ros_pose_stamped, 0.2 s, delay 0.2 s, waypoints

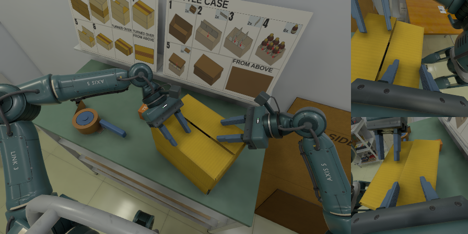R 474 -77 216, -8 80 -60, 100 8 -3, 50. L 409 37 209, -24 -67 -71, -94 34 0, 50. Base. Camera 167 -62 679, 52 24 -82, 41 -91 -1
right_pose: {position: {x: 0.4743, y: -0.0775, z: 0.2160}, orientation: {x: -0.611, y: -0.652, z: -0.296, w: 0.337}}
right_gripper: {position: 0.0503}
left_pose: {position: {x: 0.4086, y: 0.0367, z: 0.2092}, orientation: {x: 0.532, y: -0.755, z: 0.220, w: 0.315}}
left_gripper: {position: 0.0503}
base: {forward: 0.0000, left: 0.0000, turn_left: 0.000}

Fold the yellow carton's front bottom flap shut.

right_pose: {position: {x: 0.4651, y: -0.0636, z: 0.2135}, orientation: {x: -0.515, y: -0.717, z: -0.260, w: 0.392}}
left_pose: {position: {x: 0.4085, y: 0.0367, z: 0.2055}, orientation: {x: 0.532, y: -0.757, z: 0.215, w: 0.313}}
left_gripper: {position: 0.0501}
base: {forward: -0.0005, left: -0.0001, turn_left: 0.000}
